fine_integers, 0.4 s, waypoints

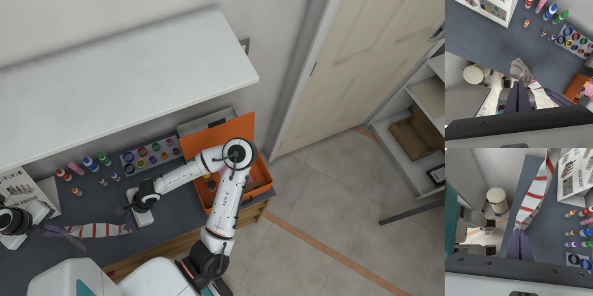R 341 -90 210, 12 53 -84, 97 -23 -1, 2. L 420 65 339, -5 -8 -100, 26 -96 6, 2. Base. Camera -14 -242 1281, 31 -26 -91, -65 -76 -1
34127,-8970,21025,-21305,-16779,-6153,200,41979,6486,33939,30401,4050,-957,197,0,0,0

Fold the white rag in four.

32962,-12029,23468,-22756,-17155,-4486,299,41451,5707,32954,29445,7723,-1623,296,1,-2,2
